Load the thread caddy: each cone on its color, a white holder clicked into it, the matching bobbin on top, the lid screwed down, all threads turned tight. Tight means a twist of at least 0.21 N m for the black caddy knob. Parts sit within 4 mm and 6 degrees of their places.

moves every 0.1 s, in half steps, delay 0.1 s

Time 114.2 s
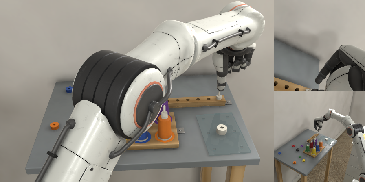C534 R554635464501600508524492597004t521548676i522585678m509562605r486557594l470555584e489560343

hold
hold
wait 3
R496496498
hold
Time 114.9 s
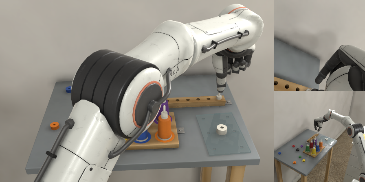C534 R554635464501600509524491597004t521548676i522585678m509562605r486557594l470555584e489560343

hold
hold
R498516498t500501500i500499500
R498534498t501505499i501495499m500500497r500500498l500500498
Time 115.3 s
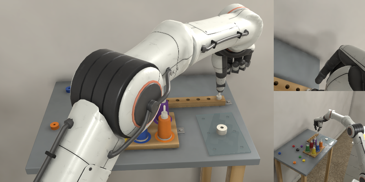C534 R554635464502600509524491597004t521548676i522585678m509562605r486557594l470555584e489559343

R500538498t500501500i500499500m499500500r500499500l501500500
R500524498t500504499i500496499m500500498r500500499l500500499
R498512498t499499501i499502501m500500502r500500501l500500501
Rl500500501
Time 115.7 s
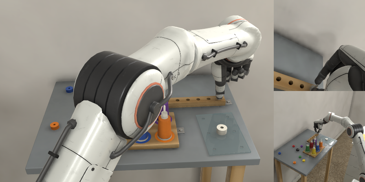C534 R554642464501600508524491597000t522551676i523582678m509562604r486557593l470555584e489561344

Rr500500501
hold
Rt500504500i500496500
Rt500507500i501494500
Ri501493500
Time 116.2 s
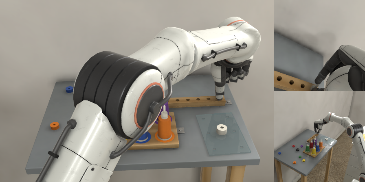C534 R554643464501600509524491597000t521551677i522582679m509562606r486557594l470555585e489561344

Rt500506500i501493500
Rt500503499i500496499
Rt501508497i502491496m500500497r500500498l501500498
R500496498t502514495i503486494m500499495r500500496l501501496
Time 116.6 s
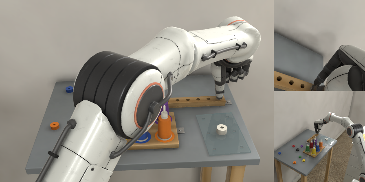C534 R554642464502600509524491597000t521554678i523577679m509562606r486557594l470555585e489561344

R500480498t502518494i502486494r500500496
R498458498t502517494i502485494m500500495r500500496l501501496
R488432495m500500495r500500496l501501496
R476418491t502516495i503484494r500501496
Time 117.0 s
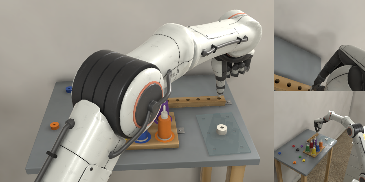C534 R554637464502600509524491597000t521557676i523577678m509561599r486557589l470556580e489560343

R455416485m500500496r500501496l500501497
R431430478500502500500m500500496r500501496l500501497
R415444475
R410452471m500500496r500501496l500501497
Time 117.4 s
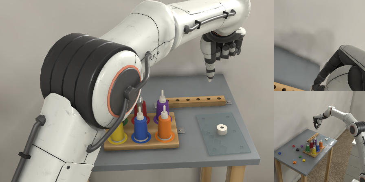C534 R543621461502600510525490596000t521557677i523577679m509561594r486558584l470558576e482551338

R404464470498502500500
R402472468m500501497r499501497l500501498
R400478468
R404484468t503515495m500502498r499502499
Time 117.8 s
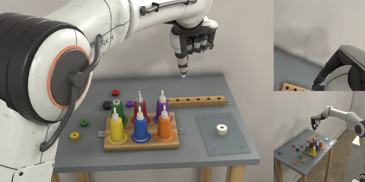C534 R522614455503600510526490596000t521557677i524577679m509562591r486559580l469559573e469539327

R402490470498502502500
R400492470
R400496468
R402504468500500502500
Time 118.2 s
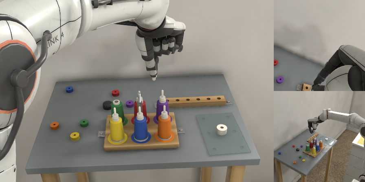C534 R501612448503600509527490596000t521557677i524577679m509564589r485560580l469559573e459533316

R406512469
R415518471498502502500
R431526478
R451532485
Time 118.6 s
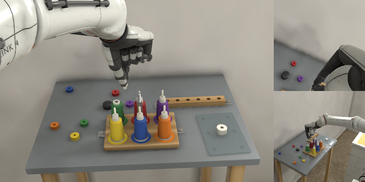C534 R482615442503600509529490595000t521557677i524577679m509564589r485560580l469559573e452530306

R474532491
R490522495
R500510498
hold
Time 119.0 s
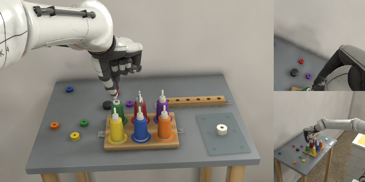C534 R477621441502600509529491595000t521557677i524577679m509564589r485560580l469559573e451529305

R500500498
hold
R500500498
R502504498498500498500
R502508498498500496500
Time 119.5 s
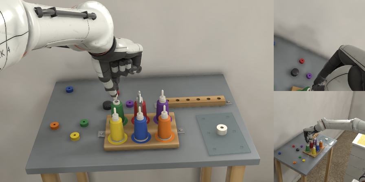C534 R477621441502600508529491595000t521557677i524577679m509564589r485560580l469559573e451530305

R500510500498500496500
R500510500
R500506498
hold
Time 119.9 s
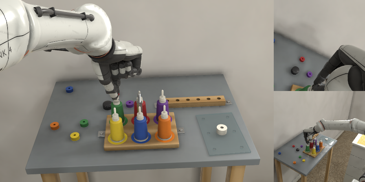C534 R477623441504600507529492595000t521557677i524577678m509564589r485560580l469559573e451530306

hold
hold
R500506498t503513496i502486495r500501499
R502514498t503512496i502487496
R502518498t503511496i502488496
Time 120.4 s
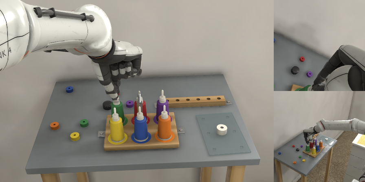C534 R477624441504600507528492595000t521557677i524577678m509564589r485560580l469559573e451530306

R502522498t502510497i501489496
R500524498t502508497i501489496
R500526498t502508498
R502532496t501508498i502490497
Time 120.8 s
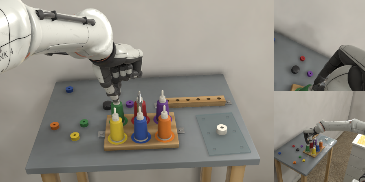C534 R477625441505600508528491595000t521557676i523578679m509564589r486561580l469559572e451530307

R502536496
R502532498
hold
hold
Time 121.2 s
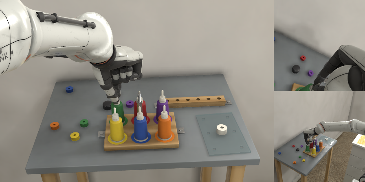C534 R477627441505600508528491595000t521557676i523578679m509564589r486561580l469559572e451530307

R500514498t500504499i500495499
R498502498t499500500i500499500
R500500500t500499500i500501500
R500498500t500498500i500501500
R500484498t501498500i500502500
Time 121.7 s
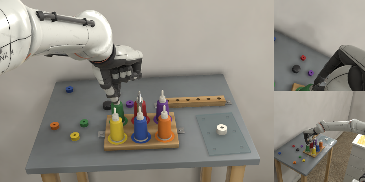C534 R477626441504600507529492595000t520556677i523579679m509564589r486561580l469559572e451530307

R500468498t501497500i500503500
R500454498t500493500i499507499m500499506r500500504l501498503
R500454498t500494500i499506499r500498505l501496505
R500464498t500496500i499504499m500499511r500497510l501497508
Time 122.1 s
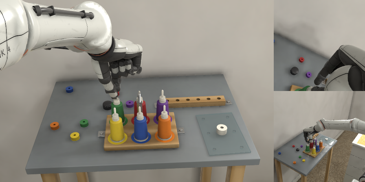C534 R477621441505600507529492595000t521552677i523582679m509563590r486561580l469559573e451530305

R500476500l500499505
Rm499501506r500500505l500500503
R500496498m499500503r500500503l501500502
R500498498i500499500m500500503r500500503l501500502
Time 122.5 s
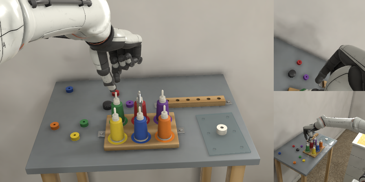C534 R477615441504600507528492596004t521548677i522586678m509562601r486558590l469556580e451529304

Rm500500503l501500502
Rm500500503r500499502l500500503
hold
R502500498
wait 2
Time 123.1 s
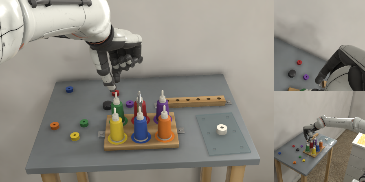C534 R477615441504600507528492596004t521548677i522585678m509562605r486557593l469555584e451529304

hold
Rt500498500i499504501
Rt500485503i498519504
Rt500463504i498541503
Rt500448500i498553498
Rt501451496i501544495
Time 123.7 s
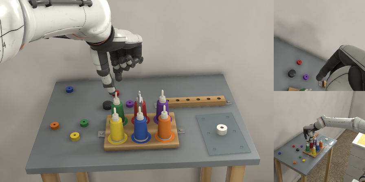C534 R477616441504600507528492596029t521533680i521604682m509562606r486557593l469556585e451529304

hold
hold
Rt500497499
Ri500502499
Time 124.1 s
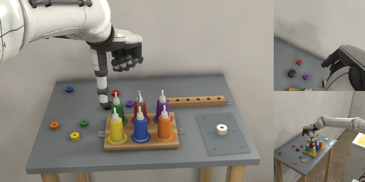C534 R477616441504600507528492596097t522485675i522646677m509562606r486557593l469556585e451529304

hold
R500500498t500510501i500495501
R496502498t500516501i500491500
R490506499t500516501i500491500
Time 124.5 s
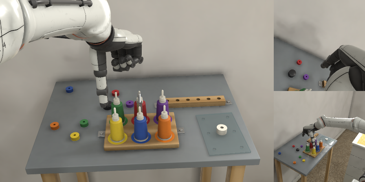C534 R477616441504600507528492596094t522486676i522642678m509562606r486557593l469556585e451529304

R486508499t500513500i500493499
R484510499t500513500i500492499
R480512499t499514500i499489500
R476514499498500502500t500513500i500489500
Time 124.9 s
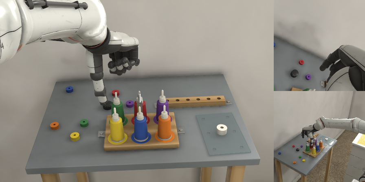C534 R474618441504600507529492595069t522506676i522630678m509562606r486557593l469556585e450529304

R472516498t500510498i500488500
R472516498t500509493i500489497
R470518498t500510486i500489491
R466518498t500507487i501488482
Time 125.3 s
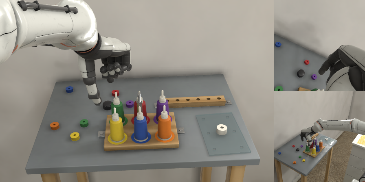C534 R469621441504600506529493596046t522521674i522615678m509562606r486557593l469556585e450530305

R466520498498500502500t500503493i502489482
R468518500t502505491i502490488
R468518500t502510492i501496495
R466518498t501505493i500498499
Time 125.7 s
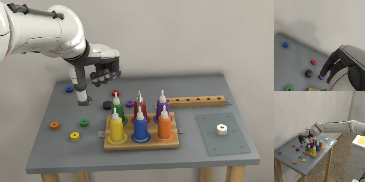C534 R461626441503600505529494596030t522529661i523600658m509562606r486557593l469556585e449530306

R468518498498498502500i500496500
R468518500t500499500
R468516500t500501500
R466518498498500502500t501505500
